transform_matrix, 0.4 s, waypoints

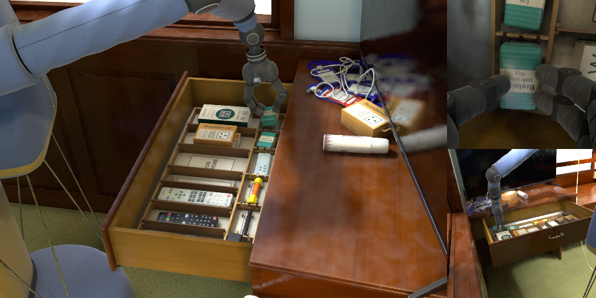R 813 177 770, 16 -5 -99, -94 30 -16, 24, tips 0 -23 176, 15 23 177, -15 23 177. Base. Camera 589 -1397 1823, 3 79 -61, 99 -9 -7
matrix: -0.303 -0.940 0.157 0.813 -0.953 0.299 -0.049 0.177 -0.001 -0.165 -0.986 0.770; gripper: 0.024; thumb: 0.000 -0.023 0.176; index: 0.015 0.023 0.177; middle: -0.015 0.023 0.177
base: 0.000 0.000 0.000

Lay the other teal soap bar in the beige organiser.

matrix: -0.302 -0.944 0.136 0.816 -0.953 0.300 -0.036 0.177 -0.006 -0.141 -0.990 0.743; gripper: 0.009; thumb: 0.000 -0.018 0.174; index: 0.015 0.020 0.176; middle: -0.015 0.019 0.176
